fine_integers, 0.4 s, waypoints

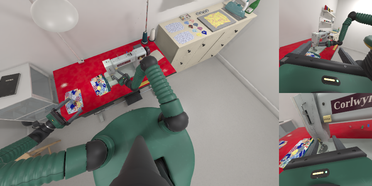R 631 16 81, 87 43 -25, 45 -89 1, 56. L 375 335 250, 50 -87 -7, -87 -49 -9, 110. Camera 82 -18 857, 34 -13 -93, -36 -93 0
63083,1606,8061,-22178,-5327,-17280,5637,37515,33481,24984,16211,-10395,15947,11000

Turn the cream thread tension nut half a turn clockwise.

63477,1462,6974,-22282,-5284,-17276,5603,37675,33507,24894,16222,-10395,15936,11000
